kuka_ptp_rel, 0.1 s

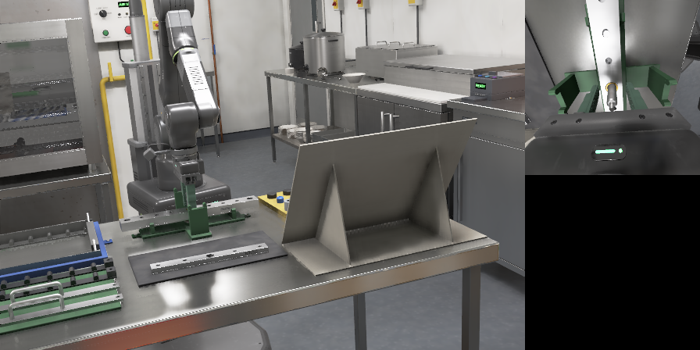R joints 10 32 102 0 46 -89, 455 -133 61, 0 0 -100, -98 19 0, 50. Torso joints 470. Base. Camera 1858 -686 524, -85 47 -26, 50 86 -8

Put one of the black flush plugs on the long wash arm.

PTP_REL {A1 -1.41, A2 -1.37, A3 0.19, A4 0.00, A5 1.18, A6 1.93}
